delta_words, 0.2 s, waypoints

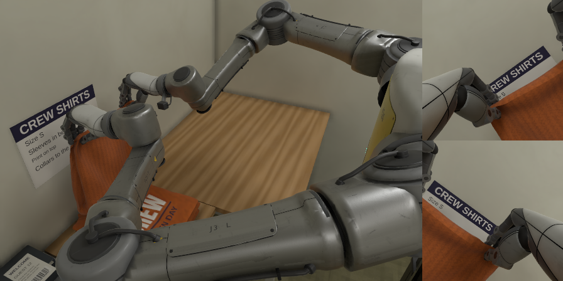R -261 450 856, -55 80 24, -73 -60 32, 3, tips 16 37 135, 26 55 136, 5 56 137, -11 54 132. L -339 450 678, -55 80 24, 73 60 -32, 3, tips 17 -39 135, 26 -57 136, 10 -58 137, -11 -53 132. Base. Camera 854, 0 56 83, 100 0 0

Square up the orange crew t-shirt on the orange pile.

R left 16 up 10 away 8 tipleft 1 close 3t506544477i492474486m500484491r500498499 L left 16 up 10 away 6 tipleft 1 close 3t507455475i493526487m495516491r500501500 B500500500
